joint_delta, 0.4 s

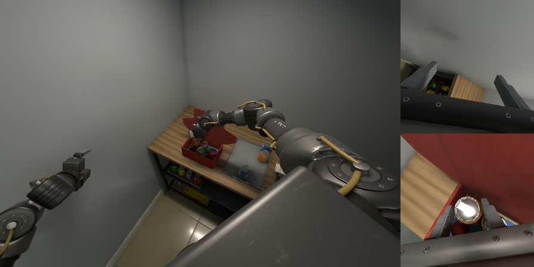R joints 67 36 -98 73 -38 -38 -48, 679 -346 131, 55 -17 -82, -29 -96 0, 52. L joints 29 29 -29 109 -32 -61 -49, 647 213 291, 82 -14 -55, 43 -46 77, 110. Torso joints 917. Base. Head -31 46. Camera 120 -42 814, 59 -36 -72, -51 -86 0

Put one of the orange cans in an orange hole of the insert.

R474483486458548512475494 B500500500 E501500
